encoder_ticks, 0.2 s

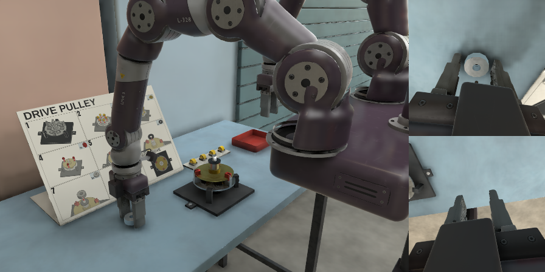R joints 2 14 28 114 -1 23 -2, 374 -202 1037, 0 0 -100, 1 -100 0, 40. L joints 15 53 29 82 1 16 75, 443 294 857, 0 0 -100, 100 1 0, 50. Torso joints 823. Base. Camera -162 676 1344, 64 -68 -36, -73 -68 0
2075,2205,2371,3344,2041,2315,2022,40,2223,2647,2376,2986,2054,2233,2896,50,823,0,0,2048

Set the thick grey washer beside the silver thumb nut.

2075,2205,2371,3345,2042,2315,2022,40,2222,2593,2375,3024,2053,2251,2898,50,823,0,0,2048
